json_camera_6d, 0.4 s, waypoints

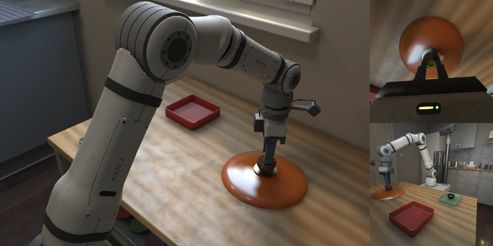R 212 81 916, 0 84 54, -8 54 -84, 25. Base. Camera 1404, 0 -84 -54
{"arm": {"position": [0.212, 0.081, 0.916], "rotation": [0.996, 0.049, -0.069, -0.084, 0.540, -0.838], "gripper": 0.025}, "base": [0.000, 0.000, 0.000]}

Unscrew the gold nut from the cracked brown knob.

{"arm": {"position": [0.212, 0.081, 0.916], "rotation": [0.893, -0.249, 0.375, 0.449, 0.488, -0.748], "gripper": 0.035}, "base": [0.000, 0.000, 0.000]}
